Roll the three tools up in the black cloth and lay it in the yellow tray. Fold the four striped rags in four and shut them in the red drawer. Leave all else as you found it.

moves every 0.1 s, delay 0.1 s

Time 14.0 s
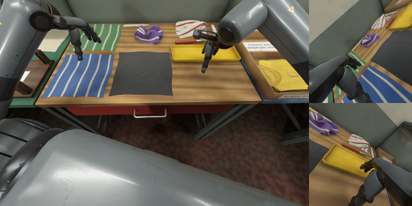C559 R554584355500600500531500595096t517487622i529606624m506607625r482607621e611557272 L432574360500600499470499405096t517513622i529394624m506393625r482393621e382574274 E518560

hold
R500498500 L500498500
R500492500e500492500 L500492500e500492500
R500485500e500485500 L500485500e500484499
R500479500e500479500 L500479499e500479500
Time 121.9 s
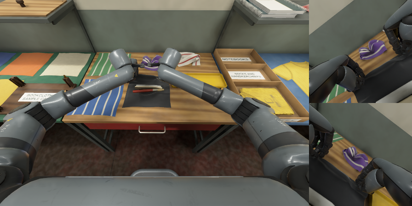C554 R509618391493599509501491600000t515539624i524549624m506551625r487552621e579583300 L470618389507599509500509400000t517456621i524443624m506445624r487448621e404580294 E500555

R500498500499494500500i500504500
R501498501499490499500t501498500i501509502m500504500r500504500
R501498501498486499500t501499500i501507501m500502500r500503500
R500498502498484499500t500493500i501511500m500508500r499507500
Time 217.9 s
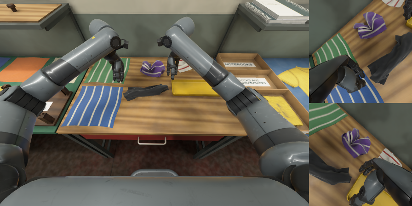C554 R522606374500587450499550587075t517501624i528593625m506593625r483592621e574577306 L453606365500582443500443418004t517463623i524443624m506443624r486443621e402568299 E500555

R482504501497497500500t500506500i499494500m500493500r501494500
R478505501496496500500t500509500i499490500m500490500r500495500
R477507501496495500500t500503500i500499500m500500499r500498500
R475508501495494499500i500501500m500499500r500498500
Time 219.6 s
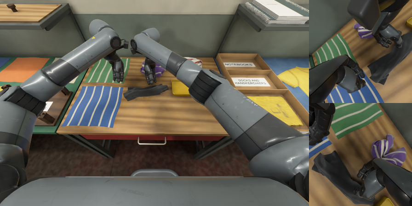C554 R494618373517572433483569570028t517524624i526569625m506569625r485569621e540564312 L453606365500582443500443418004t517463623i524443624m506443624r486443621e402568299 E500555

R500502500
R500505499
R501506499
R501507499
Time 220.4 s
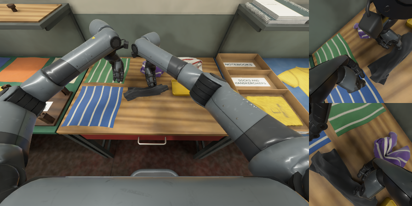C554 R495622372517572433483569570028t517524624i526569625m506569625r485569621e541567312 L453606365500582443500443418004t517463623i524443624m506443624r486443621e402568299 E500555

R502500492e514505501
R502500493e514501501
R502500493e512501501
R501500494
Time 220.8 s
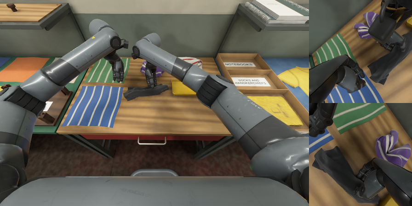C554 R496622369517572433483569570029t517524624i526569625m506569625r485569621e547569312 L453606365500582443500443418004t517463623i524443624m506443624r486443621e402568299 E500555

R501500496
hold
hold
hold
Rt500504499i500499500m500499500r500495500
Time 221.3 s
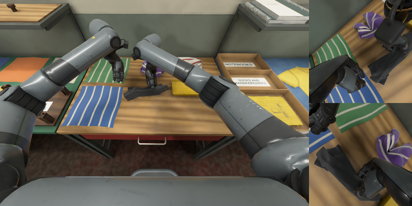C554 R496622367517572433483569570029t517524624i526569625m506569625r485569621e549570312 L453606365500582443500443418004t517463623i524443624m506443624r486443621e402568299 E500555

R500501501t501509498i500496499m500498499r501494500
Rt501513497i499494499m500497499
Rt501512497i500494498m500497499
R500500501i500495499r500498500
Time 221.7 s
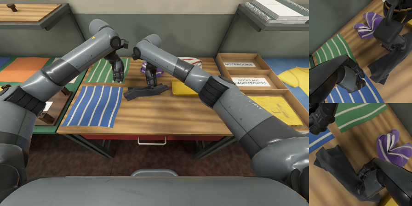C554 R496622368517572433483569570015t518534622i525564624m506567624r486564621e549569312 L453606365500582443500443418004t517463623i524443624m506443624r486443621e402568299 E500555

Rt500504499m500498500
R499500501t500502500i500498500m500498500r500498500
Rt500502500i500498500m500498500r500498500
R500500501t500502500i500498500m500498500r500498500
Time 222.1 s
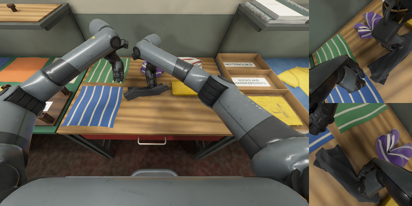C554 R496622368517572433483569570005t518540620i525560623m506564623r486562621e548569312 L453606365500582443500443418004t517463623i524443624m506443624r486443621e402568299 E500555

R500500501t500502500i500498500m500498500r500498500e500495502
R500500501t500502500i500498500m500498500r500498500
R500500501t500503500i500498500m500497500r500498500
Ri500497500r500498500
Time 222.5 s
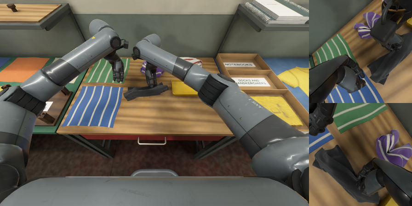C554 R496622369517572433483569570001t518542620i525558623m506561623r486559621e548568312 L453606365500582443500443418004t517463623i524443624m506443624r486443621e402568299 E500555

R500500501t500503499m500498500r500498500
R500500501t500504499i500496499m500497500r500497500
hold
Ri500496499r500498500
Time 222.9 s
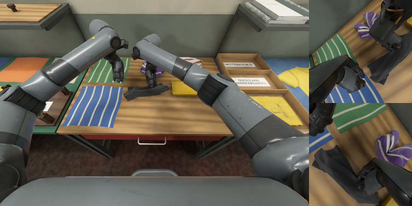C554 R496622369517572433483569570000t517543621i524557624m506558624r487556621e547568312 L453606365500582443500443418004t517463623i524443624m506443624r486443621e402568299 E500555

Rt501504499i500495499m500498500r500498500
Rt501505499
Rt501505498
Rt501506498i500494498m500498499r500498500
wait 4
R500498499501500501500
R501495499503500501500
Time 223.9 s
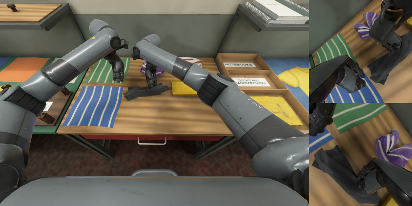C554 R496622369517572433483569570000t517543621i524557624m506556623r487552621e547568312 L453606365500582443500443418004t517463623i524443624m506443624r486443621e402568299 E500555

R501493498506501501500
R501491496508502502500
R501490495509502502500
R502489494510502502500
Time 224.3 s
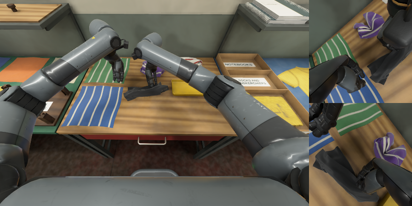C554 R496620368514578439482563576000t517543621i524557624m506556623r487552621e555570312 L453606365500582443500443418004t517463623i524443624m506443624r486443621e402568299 E500555

R502490493510502503500
R502491493510502503500
R502492492509501502500
R502493491509501502500
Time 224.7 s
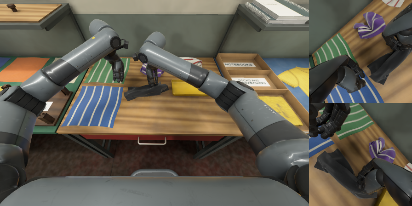C554 R496616366509587452483549585000t517543621i524556624m506556623r487552621e565574310 L453606365500582443500443418004t517463623i524443624m506443624r486443621e402568299 E500555

R502494491510502502500
R502494490510502502500
R502495490509502502500e517504493
R502496490509502501500
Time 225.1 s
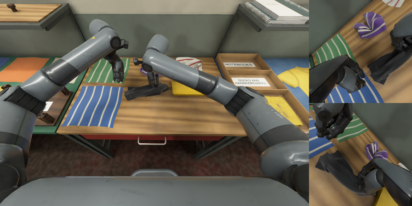C554 R497613363506594466484535592000t517543621i524556624m506556623r487552621e573577306 L453606365500582443500443418004t517463623i524443624m506443624r486443621e402568299 E500555

R502497492507501501500
R501498495504501501500
R500500497
R500500499
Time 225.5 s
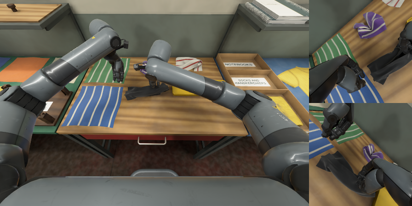C554 R498612360503597476485525596000t517543621i524556624m506556623r487552621e578578304 L453606365500582443500443418004t517463623i524443624m506443624r486443621e402568299 E500555

hold
hold
hold
hold
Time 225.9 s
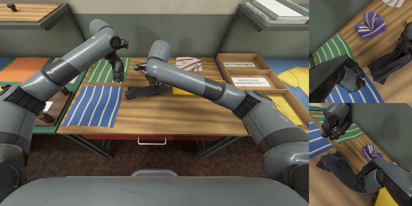C554 R498612359503597476485525596000t517543621i524556624m506556623r487552621e578578304 L453606365500582443500443418004t517463623i524443624m506443624r486443621e402568299 E500555

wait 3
R500500499501500500500
R501500498502500500500
R501499496504500500500
R502499493507500501500
R502499489509501502500
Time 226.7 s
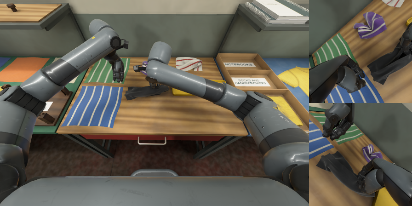C554 R498612359503598479485521597000t517543621i524556624m506556623r487552621e579579303 L453606365500582443500443418004t517463623i524443624m506443624r486443621e402568299 E500555

R502499488510501502500
R502500488510501501500
R502501488510501501500
R503501488511501502500
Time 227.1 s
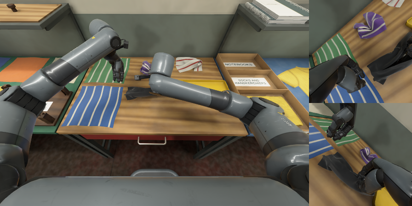C554 R498611354501600494486507599000t517543621i524556624m506556623r487552621e584582299 L453606365500582443500443418004t517463623i524443624m506443624r486443621e402568299 E500555

R502501487510501502500
R502502488509501501500
R501503491507501501500
R501502494505501501500
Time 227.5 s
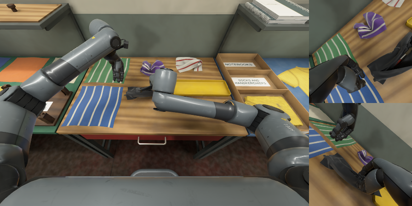C554 R499612350499600509487491599000t517543621i524556624m506556623r487552621e589585294 L453606365500582443500443418004t517463623i524443624m506443624r486443621e402568299 E500555

hold
hold
hold
hold
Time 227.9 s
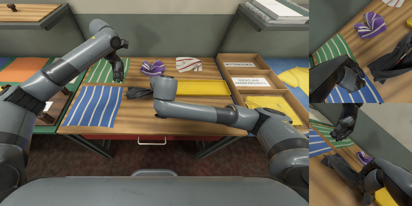C554 R500613348498599514488486598000t517543621i524556624m506556623r487552621e590586293 L453606365500582443500443418004t517463623i524443624m506443624r486443621e402568299 E500555

hold
hold
hold
hold
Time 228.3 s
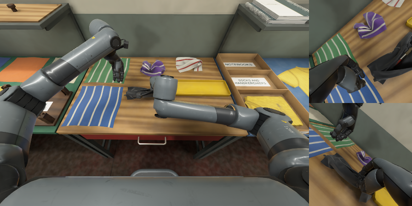C554 R500613348498599514488486598000t517543621i524556624m506556623r487552621e590586293 L453606365500582443500443418004t517463623i524443624m506443624r486443621e402568299 E500555

hold
hold
hold
R501501498
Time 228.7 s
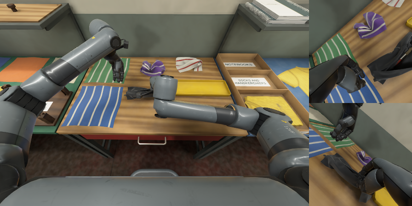C554 R500612348498599514488486598000t517543621i524556624m506556623r487552621e590586293 L453606365500582443500443418004t517463623i524443624m506443624r486443621e402568299 E500555

R502502496
R503503494499501500500e503499499
R503503492499502500500
R504504490499503499500
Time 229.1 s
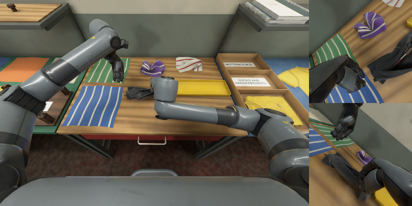C554 R500613347498599513489487599000t517543621i524556624m506556623r487552621e591585292 L453606365500582443500443418004t517463623i524443624m506443624r486443621e402568299 E500555

R504505490498503499500
R504505490498503500500
R504505491498503500500
R504506491497503500500
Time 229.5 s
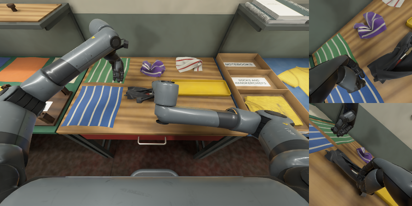C554 R502615342499599511493489599000t517543621i524556624m506556623r487552621e591587290 L453606365500582443500443418004t517463623i524443624m506443624r486443621e402568299 E500555

R504506491497503500500
R503506492498503500500
R503506493498503499500
R503505494498502499500
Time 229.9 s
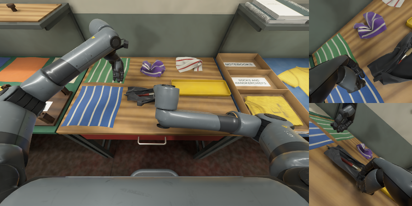C554 R504618339499600507498493600000t517543621i524556624m506556623r487552621e592589288 L453606365500582443500443418004t517463623i524443624m506443624r486443621e402568299 E500555

R502504496498501500500
hold
hold
hold
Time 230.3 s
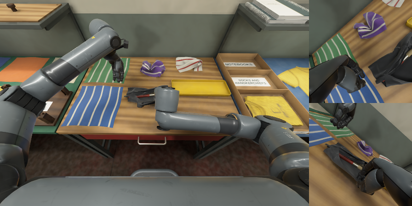C554 R505620337500600505500495600000t517543621i524556624m506556623r487552621e592590288 L453606365500582443500443418004t517463623i524443624m506443624r486443621e402568299 E500555

L503500497502502500500t500502500i500498500m500498500r500499500
L508500493503505500500t500504500i500496500m500497500r500497500
L512501489505508500500t500504500i500496500m500496500r500496500
L515502486507511499500t500503500
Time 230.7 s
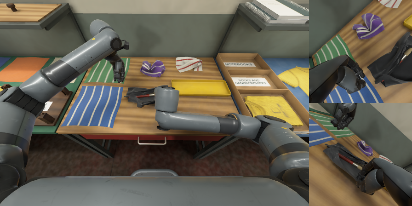C554 R505619337500600505500495600000t517543621i524556624m506556623r487552621e592590288 L455606364498583445497445417007t517465623i525442624m506441624r486441621e402568298 E500555

L517502484508512499500t500505500i500495500m500495500r500495500
L517503483508513499500t500503500i500497500m500497500r500497500
L516504484508513498500t500506500i501494500m500494500r499494500
L515504485508513497500t500503500i500497500m500497500r500497500
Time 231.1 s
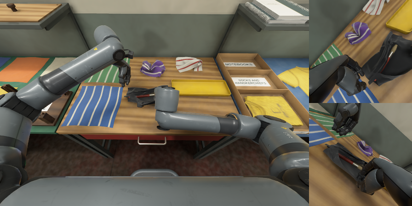C554 R505619337500600505500495600000t517543621i524556624m506556623r487552621e592590288 L461607358490589456481455413017t517470623i525437624m506436624r486436621e398571295 E500555

L513504485508513497500t500506500i501494500m500494500r499494500
L512504485507514497500t500503500i500497500m500497500r500497500
L511504486507514496500t500507500i501494500m500494500r499494500
L511504487507513496500t500503500i500498500m500498500r500498500
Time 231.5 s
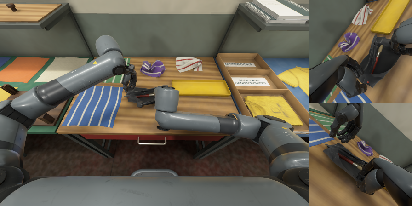C554 R505619337500600505500495600000t517543621i524556624m506556623r487552621e592590288 L467609352486594470461467414028t516475623i526431624m506430624r485430621e395573290 E500555

L510505487507513496500t500506500i501494500m500494500r499494500
L509506488506513496500t500503500i500497500m500497500r500497500
L507509490505510496500t500505500i500495500m500496500r500496500
L505512493503507497500
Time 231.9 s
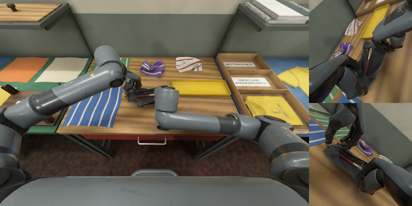C554 R505619337500600505500495600000t517543621i524556624m506556623r487552621e592590288 L472612346487598483442478421039t516481623i526425624m506425624r485425621e391575284 E500555

L502513496501504498500r500498500
L500512499
L500511500500500500500
L500510500
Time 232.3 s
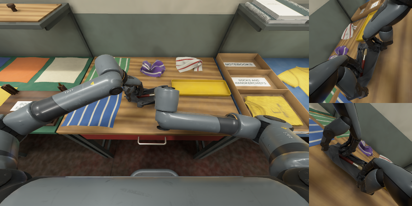C554 R505619337500600505500495600000t517543621i524556624m506556623r487552621e592590288 L473617345489598487436483425045t516484623i526422624m506423624r485423621e390578281 E500555

L500507500
L500504500
hold
hold
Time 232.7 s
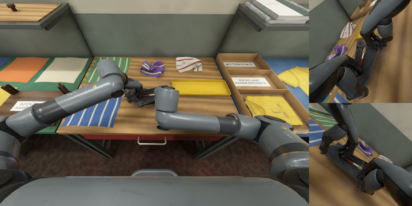C554 R505619337500600505500495600000t517543621i524556624m506556623r487552621e592590288 L473620345489598487437483425045t516484623i526422624m506423624r485423621e390579280 E500555

hold
L500501499t500498500i500502500m500501500r500502500
L499501498t501496500r500505500
L498501498t500498500m500502500r500502500
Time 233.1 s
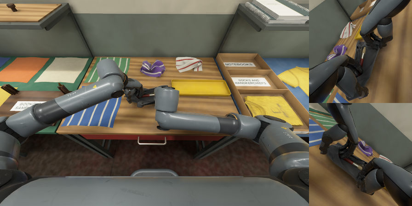C554 R505619337500600505500495600000t517543621i524556624m506556623r487552621e592590288 L473620345489598487437483425044t516484623i526423624m506423624r485423621e390579280 E500555

L498500498t500496500i500504500m500504500r500503500
Lm500504500r500502500
L499500499t500496500i500504500m500504500r500504500
L498500498t500496500i500504500m500503500
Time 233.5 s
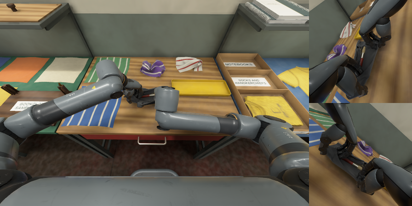C554 R505619337500600505500495600000t517543621i524556624m506556623r487552621e592590288 L473620344489598487436483425036t517479623i526427624m506427624r485427621e390579280 E500555

L498499498t500498500i500501500m500501500r500504500
L499499498t501494499i500503500m500502500r500504500
L499500498t500497500i500503500m500504500
L499500498t500497500i500504500r500503500
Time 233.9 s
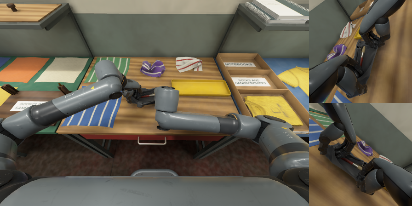C554 R505619337500600505500495600000t517543621i524556624m506556623r487552621e592590288 L472620343489598486437483425029t517475623i526430624m506430624r486432621e389579279 E500555

L499499498t500498500i500504500m500504500r500504500
L499499498t500497500i500504500m500504500
L498500498i500504500m500504500r500504500
Lt500497500i500504500m500504500r500502500
